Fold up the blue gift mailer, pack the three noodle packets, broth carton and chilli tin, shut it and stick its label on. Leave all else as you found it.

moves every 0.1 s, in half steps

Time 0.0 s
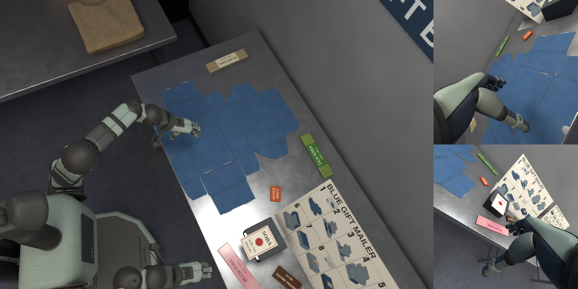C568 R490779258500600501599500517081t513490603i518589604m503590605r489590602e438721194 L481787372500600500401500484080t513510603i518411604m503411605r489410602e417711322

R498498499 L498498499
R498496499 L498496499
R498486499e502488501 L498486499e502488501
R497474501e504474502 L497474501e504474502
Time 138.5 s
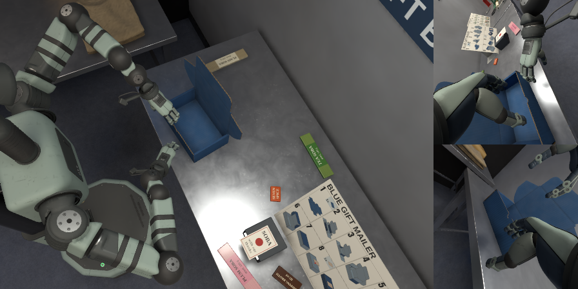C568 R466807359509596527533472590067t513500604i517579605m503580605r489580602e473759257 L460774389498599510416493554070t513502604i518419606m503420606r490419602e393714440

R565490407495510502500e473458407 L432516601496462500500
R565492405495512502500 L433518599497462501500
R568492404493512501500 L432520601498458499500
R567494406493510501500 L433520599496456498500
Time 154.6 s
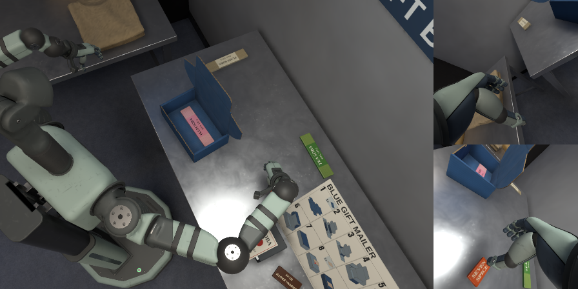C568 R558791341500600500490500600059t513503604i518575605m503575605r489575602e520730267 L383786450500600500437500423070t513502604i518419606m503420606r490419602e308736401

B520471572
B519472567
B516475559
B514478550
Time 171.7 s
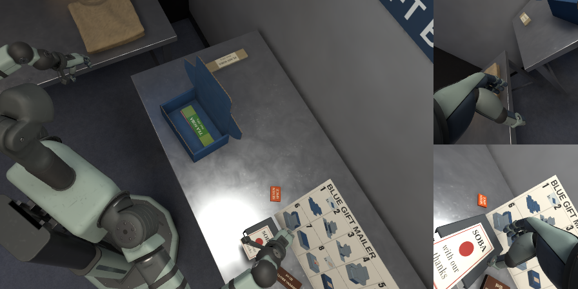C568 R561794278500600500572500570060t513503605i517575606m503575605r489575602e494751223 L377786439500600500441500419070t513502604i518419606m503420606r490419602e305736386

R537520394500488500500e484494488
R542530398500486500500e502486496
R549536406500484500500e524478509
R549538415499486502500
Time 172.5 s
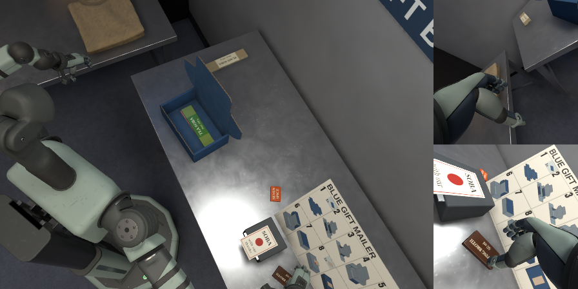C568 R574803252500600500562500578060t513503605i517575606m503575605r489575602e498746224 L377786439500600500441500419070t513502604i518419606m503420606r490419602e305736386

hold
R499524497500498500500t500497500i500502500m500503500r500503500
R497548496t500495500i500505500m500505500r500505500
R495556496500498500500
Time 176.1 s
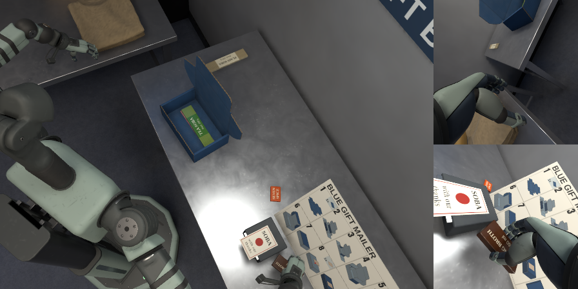C568 R569798262500600500557500582040t513512605i518565605m503564606r490564602e495745223 L373796465498599513401500485070t513502604i518419606m503420606r490419602e318732401

R467470569500494500500 L488522557509552500500
R460474587500492500500e504496502 L492506530506526501500
R453478604502492501500 L494498508e514490507
R449480606502492501500
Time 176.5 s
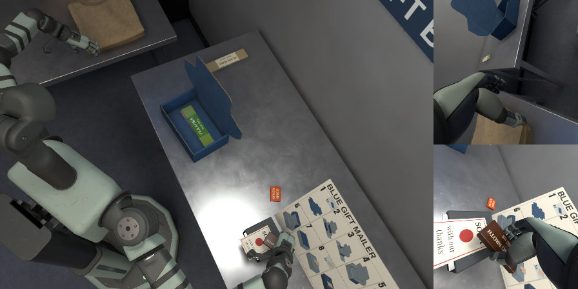C568 R561793281500600499552501585040t513512605i518565605m503564606r490564602e496745223 L372799473501599517400499509070t513502604i518419606m503420606r490419602e330730409

R451480607501492498500 L496498498501500498500
R453478608501492498500
R451476607502492501500 L500500500
R449478606502494501500
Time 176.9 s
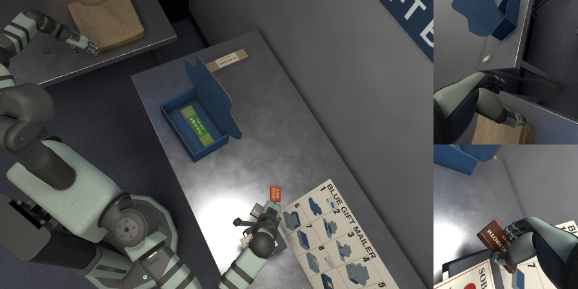C568 R550788306500600500547500588040t513512605i518565605m503564606r490564602e504742229 L372799473502599517400500509070t513502604i518419606m503420606r490419602e330730409

R447480606502494501500
R446482605500494500500
R452486586500496500500
R474492545
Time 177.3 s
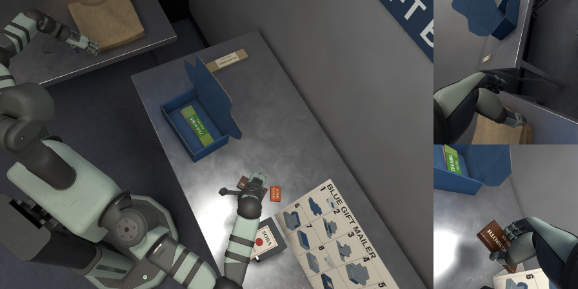C568 R539784328500600499544501590040t513512605i518565605m503564606r490564602e515735241 L372799474502599517400500509070t513502604i518419606m503420606r490419602e330730409

hold
hold
R500500496
hold
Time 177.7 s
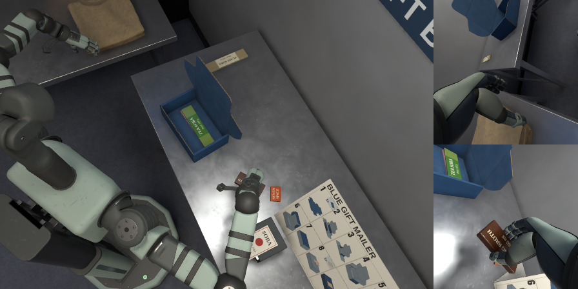C568 R538784329500600500544500590040t513512605i518565605m503564606r490564602e515735242 L372799473502598517400500509070t513502604i518419606m503420606r490419602e330730409

Rt499521496i499489498m501493498 B500501499
B501503493
B503508483
B505513473
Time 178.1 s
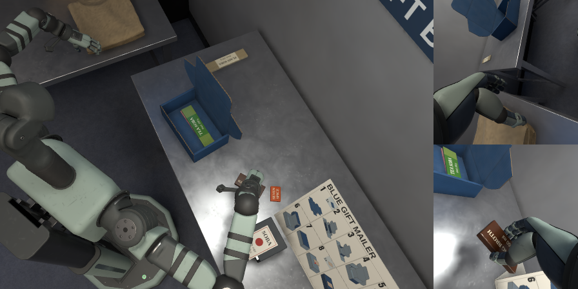C568 R538784327500600500546500589040t513512605i517565605m504564606r490564602e513735241 L375799475502598517401500512070t513502604i518419606m503420606r490419602e331730412

B507517464
B508520455
B510524448
B511528441
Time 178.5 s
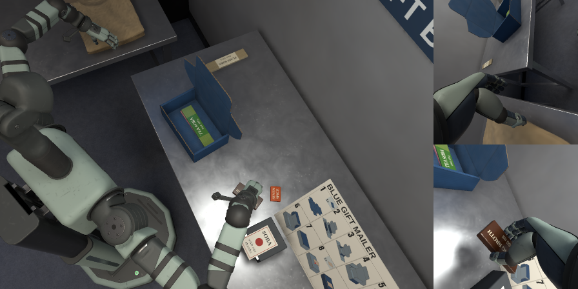C568 R535784317500600500557500582040t513512605i517565605m504564606r490564602e499735234 L394799485504598517403500525070t513502604i518419606m503420606r490419602e342730428

B513530434
B514532430
R498498499 B515534426
B515536422
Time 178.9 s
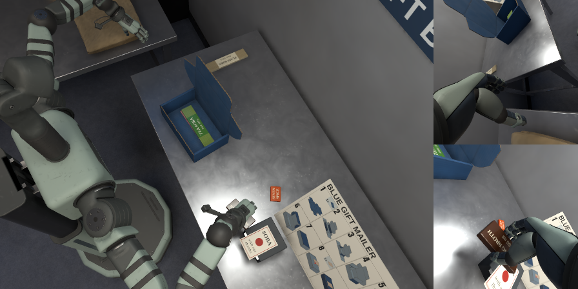C568 R529784301500600500573501568040t513512605i517565605m504564606r490564602e476735228 L426799496508598515411500545070t513502604i518419606m503420606r490419602e364730451

B516536422
B516536421
B516536421
B515535424
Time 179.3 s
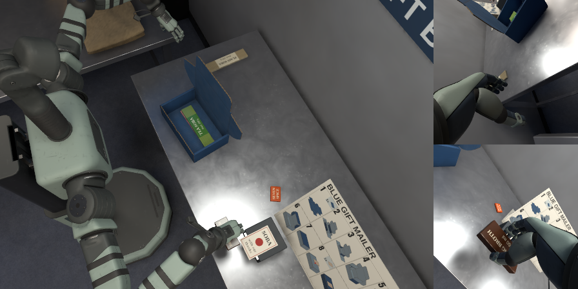C568 R517784286500600500588500548040t513512605i517565605m504564606r490564602e448735227 L465799499511599513424500565070t513502604i518419606m503420606r490419602e393730470

B514533428
B513531432
B512528438
B511526443
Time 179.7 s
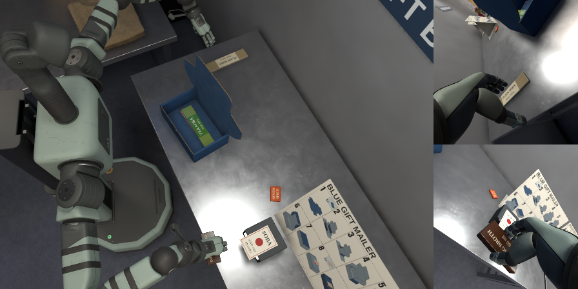C568 R504784274500600500596500529040t513512605i517565605m504564606r490564602e424735232 L498799494514599510440500580070t513502604i518419606m503420606r490419602e422730481

B509522452
B507519460
B506514469
B504510478
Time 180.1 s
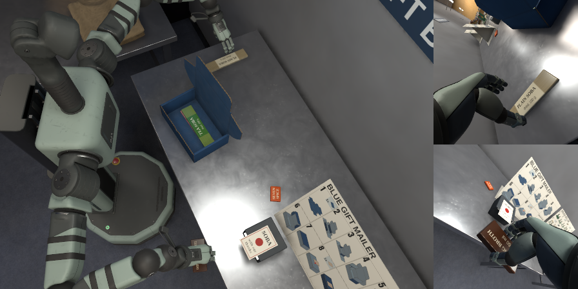C568 R496784269499600500599501516040t513512605i517565605m504564606r490564602e411735237 L517799488515599508450500587070t513502604i518419606m503420606r490419602e440730485

B502506488
hold
hold
hold
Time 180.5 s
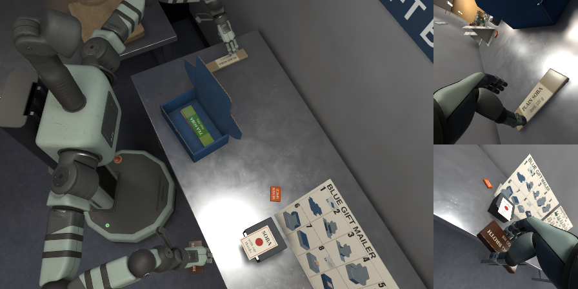C568 R494784268500600500599500514040t513512605i517565605m504564606r490564602e409735238 L520799487515599508452500588070t513502604i518419606m503420606r490419602e443730485

hold
hold
hold
hold
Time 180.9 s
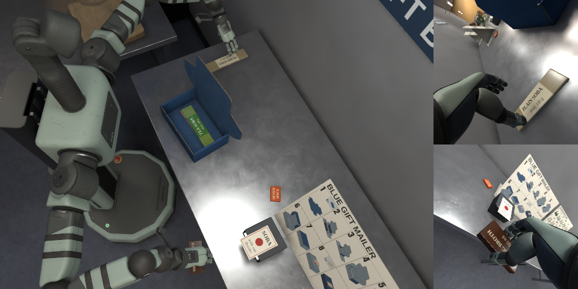C568 R494784268499600500599501514040t513512605i517565605m504564606r490564602e409735238 L521799487515599508452500588070t513502604i518419606m503420606r490419602e443730485

hold
L501528498m500499500
L504558500
L506570501
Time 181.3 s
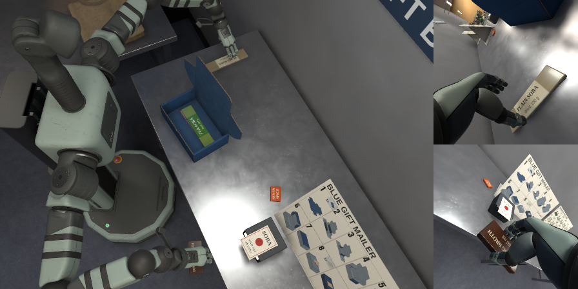C568 R494784268500600500599500514040t513512605i517565605m504564606r490564602e409735238 L521808486515599508452500588070t513502604i518419606m503419606r490419602e445732484

L506566501
L503558499
L498548499
L498542499
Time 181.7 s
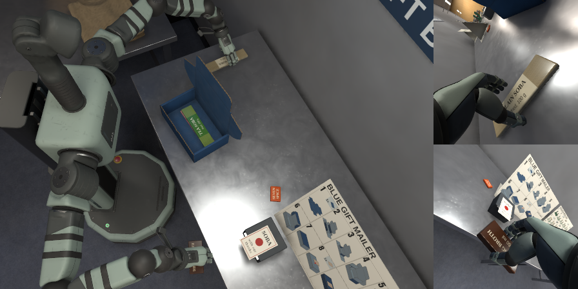C568 R494784268499600500599501514040t513512605i517565605m504564606r490564602e409735238 L522820486515599508452500588070t513502604i518419606m503419606r490419602e449738482

L498536499
L498520499
L497508501
hold
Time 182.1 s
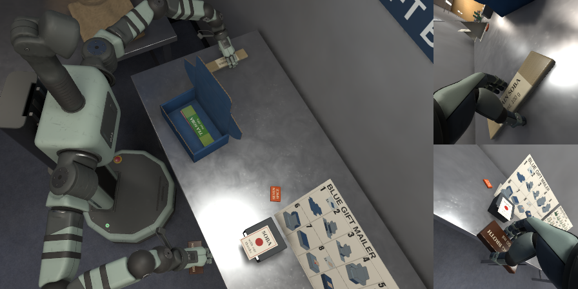C568 R494784268500600500599500514040t513512605i517565605m504564606r490564602e409735238 L522823486516598508452501588071t512502604i517419605m503419606r490419602e450741481

hold
Lt500498500i501502500m500501500r500502500
L497504501t500494500i501505500m500505500r500505500
Lt500491500i500509500m500508500r500509500
L497502501t500488500i500512500m500510499r500511500
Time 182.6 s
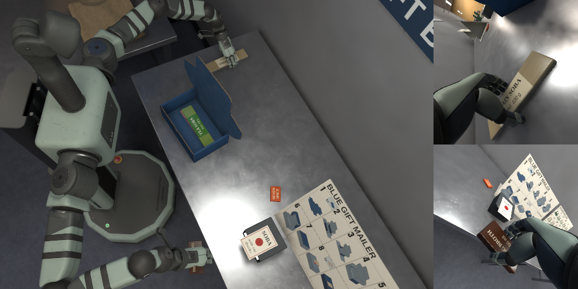C568 R494784268499600500599501514040t513512605i517565605m504564606r490564602e409735238 L523823486516598508452501588062t512498604i517421605m503425606r490425602e450741481

Lt500487500i500514500m500511499r500511500
L495502502t500488500i500513500m500511500r500510500
Lt501497500i500503500m500500501r500503500
L496500503t501489499i500505500m500501500r500502500
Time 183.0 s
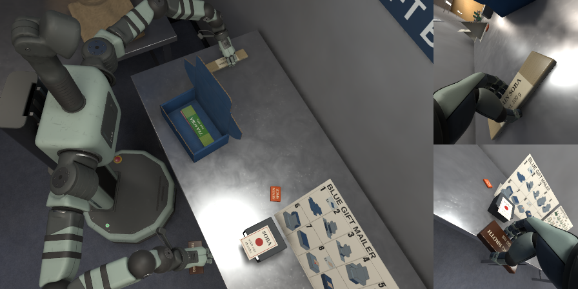C568 R494784268500600500599500514040t513512605i517565605m504564606r490564602e409735238 L523823486516598508452501588046t512490604i517431605m503432606r490433602e450741481

Lt502481498i500507500m500503499r500502500
L496502503t501480497i500509500m500506499
Lt501480496i500512499m500509498r500504499
Li500513499m501510498
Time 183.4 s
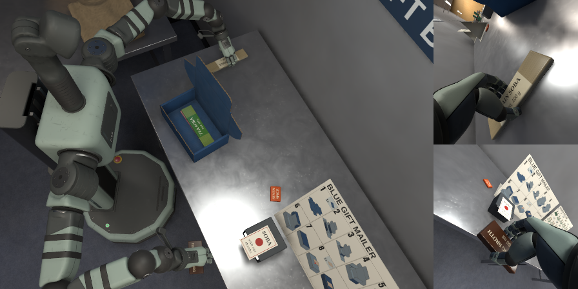C568 R494784268500600500599500514040t513512605i517565605m504564606r490564602e409735238 L523823486516598508452501588043t513487605i517431605m503431605r489433602e450741481

hold
Lt500481496
L496502503
L496496503
L495464502502498501500
L493426497502494501500
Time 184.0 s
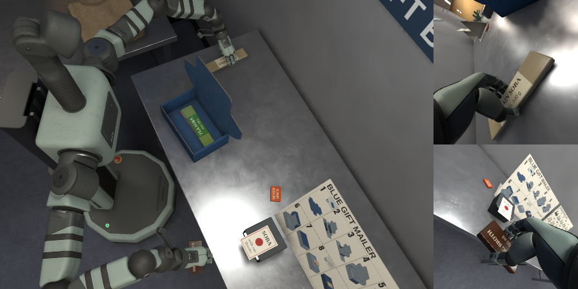C568 R494784268499600500599501514040t513512605i517565605m504564606r490564602e409735238 L522820486515598508452500587043t513488604i517432605m504432605r489434602e448739482

L482404482500484500500
L470398470500474500500
L465400466500470500500
L469406467500470500500
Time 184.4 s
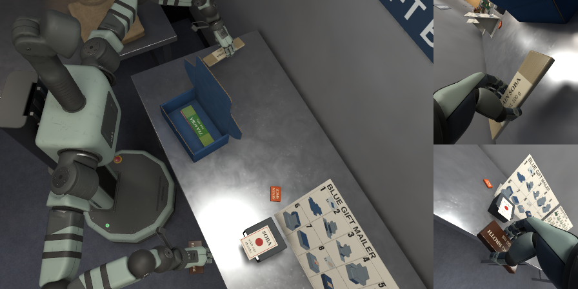C568 R494784268500600500599500514040t513512605i517565605m504564606r490564602e409735238 L517799481514598511437500578043t513488604i517432606m504432605r489435601e433731489

L483442481500482500500t499479496i500511498m500508498
hold
hold
hold
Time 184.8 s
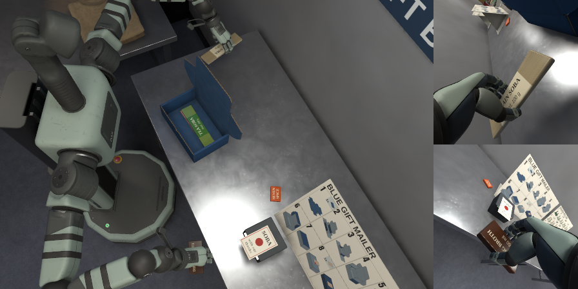C568 R494784268499600500599501514040t513512605i517565605m504564606r490564602e409735238 L515792479513598512431500572042t512488604i518433605m504432605r489435601e428731491

L496498500
hold
B499499503
B496495512
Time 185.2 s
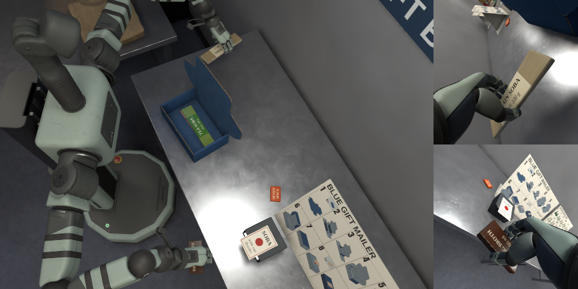C568 R494784269499600500599501515040t513512605i517565605m504564606r490564602e409735238 L515792479513599512431500572043t512488604i518433605m504432605r489435601e427731491

B493490524
B489484536
B486479547
B483475557
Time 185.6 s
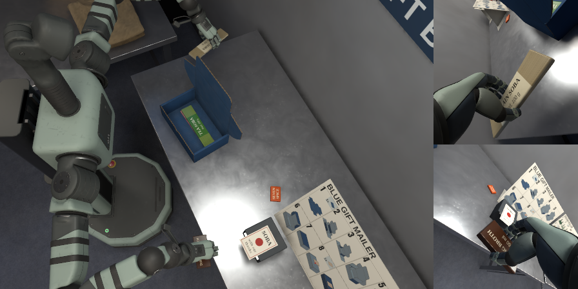C568 R499784274499600500597501525040t513512605i517565605m504564606r490564602e418735234 L498792485511599513424500565043t512488604i518433605m504432605r489435601e409731487

B481471565
Rt500521495i501489498r499497500 B480469571
B479468573
B479467575
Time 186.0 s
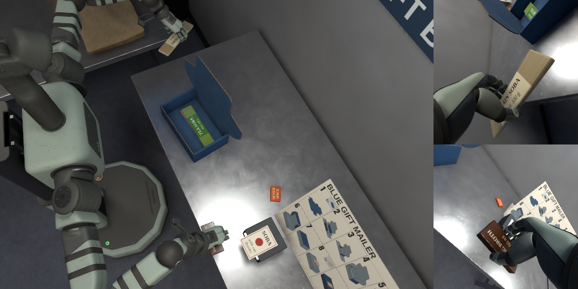C568 R508784285500600500589500545040t513512605i518565605m504564606r489564602e437735229 L461792491508599515412500547043t512488604i518433605m504432605r489435601e375731475

B479467574
B480468571
B481471566
B483475557
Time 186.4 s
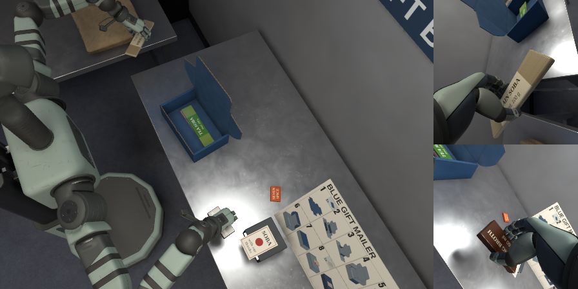C568 R514784298500600500578500563040t513512604i518565605m504564606r489564602e457735228 L424792489505598517404500527043t512488604i518433605m504432605r489435601e343731455

B486480548
Lt502479496m500509498r501501501 B489484537
B492489526
B496495513
